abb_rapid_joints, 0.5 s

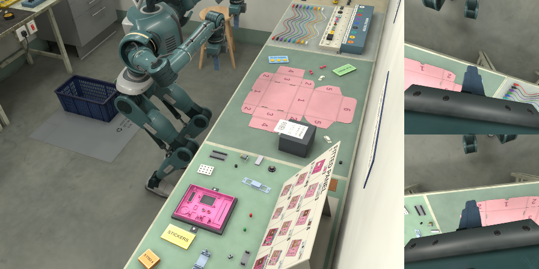R joints 109 48 -81 113 111 -105 69, 380 -184 213, 0 0 -100, 1 100 0, 0. L joints 110 48 -83 114 112 -105 69, 376 184 212, 0 1 -100, 1 100 1, 0. Torso joints 285. Base. Camera 772 -1496 1082, -26 69 -67, 95 29 -6
T_ROB_R: MoveAbsJ [109.0,48.2,-81.5,113.3,111.2,-105.0,69.3], vmax, fine, tool0;
T_ROB_R: g_MoveTo 0.0;
T_ROB_L: MoveAbsJ [110.1,48.1,-82.8,113.8,111.8,-104.8,68.9], vmax, fine, tool0;
T_ROB_L: g_MoveTo 0.0;
Set_torso [285.2];
Set_base [0.0,0.0,0.0];

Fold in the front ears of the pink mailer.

T_ROB_R: MoveAbsJ [108.9,48.2,-81.5,113.2,111.2,-104.9,69.2], vmax, fine, tool0;
T_ROB_L: MoveAbsJ [110.1,48.0,-82.8,113.7,111.7,-104.8,68.9], vmax, fine, tool0;
Set_base [79.8,6.3,-3.5];
